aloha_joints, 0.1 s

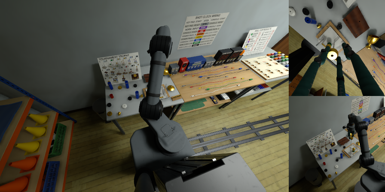R joints -19 47 37 73 -23 83 40, 592 -148 1039, 1 0 -100, 100 -4 1, 51. Torso joints 792. Base. Head -17 56. Camera 8 148 1614, 53 -16 -83, -29 -96 0
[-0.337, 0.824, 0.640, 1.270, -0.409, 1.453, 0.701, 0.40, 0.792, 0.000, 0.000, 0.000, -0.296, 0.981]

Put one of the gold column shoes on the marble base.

[-0.348, 0.832, 0.647, 1.278, -0.410, 1.431, 0.716, 0.38, 0.792, 0.000, 0.000, 0.000, -0.297, 0.981]
